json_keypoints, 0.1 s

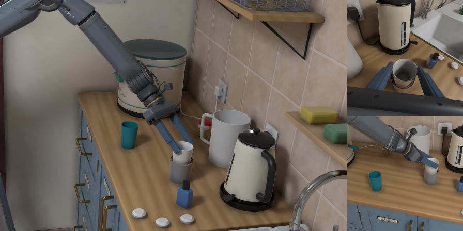R 825 200 133, 74 -18 -64, -24 -97 0, 69. Camera 1343 -1386 948, -31 87 -39, 92 37 10
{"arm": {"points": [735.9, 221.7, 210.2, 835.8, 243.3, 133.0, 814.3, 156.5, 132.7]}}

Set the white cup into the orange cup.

{"arm": {"points": [735.7, 221.7, 207.6, 834.9, 240.7, 130.5, 814.7, 159.1, 130.2]}}
